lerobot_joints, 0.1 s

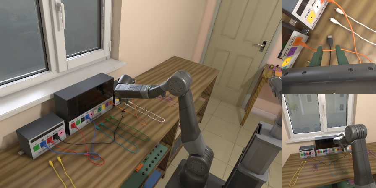R joints -4 35 75 -25 60 70, 653 -100 99, 24 -35 -91, -82 -57 0, 33. Torso joints 282. Base. Camera 7 811 851, 42 -74 -52, -83 -55 11
{"j1.pos": -3.9, "j2.pos": 34.8, "j3.pos": 74.8, "j4.pos": -24.9, "j5.pos": 59.5, "j6.pos": 70.0, "grip.pos": 30, "t1.pos": 282.1, "forward.pos": 0.0, "left.pos": 0.0, "turn_left.pos": 0.0}

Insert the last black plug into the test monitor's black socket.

{"j1.pos": -4.7, "j2.pos": 34.4, "j3.pos": 75.9, "j4.pos": -25.3, "j5.pos": 59.2, "j6.pos": 71.1, "grip.pos": 30, "t1.pos": 282.1, "forward.pos": 0.1, "left.pos": 0.0, "turn_left.pos": 0.0}
